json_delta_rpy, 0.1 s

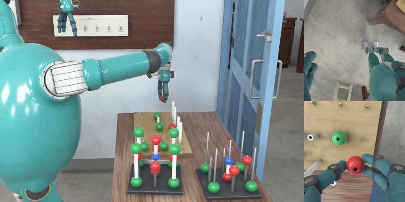R 590 -39 91, 0 -1 -100, 46 89 0, 23, tips 0 -20 145, 12 20 147, -12 20 146. L 294 326 389, 0 0 -100, 0 -100 0, 126, tips 0 75 145, 12 -74 147, -12 -74 147. Base. Camera -440 -1275 657, 58 74 -34, 79 -61 1

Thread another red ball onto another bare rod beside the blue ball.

{"right": {"position": {"x": -5.6, "y": -17.8, "z": 14.0}, "rotation": {"roll": 0.2, "pitch": -0.1, "yaw": 1.1}, "grip": 0.07}}
